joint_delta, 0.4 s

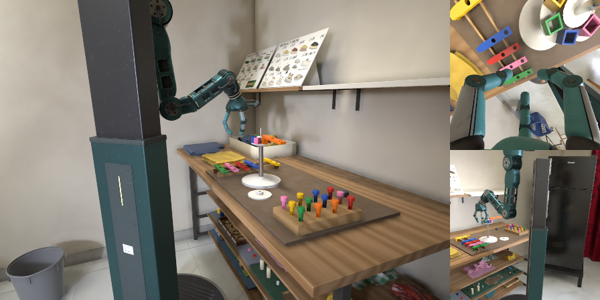R joints 44 -2 125 19 -88 152, 333 -203 230, -2 -2 -100, -98 21 1, 50, tips 0 -34 153, 29 17 152, -28 16 153. Torso joints 838. Base. Camera -741 -651 401, 88 42 -21, 43 -90 -3

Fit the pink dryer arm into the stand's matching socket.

R414483344560631379499i499500500m500500500 B500500500
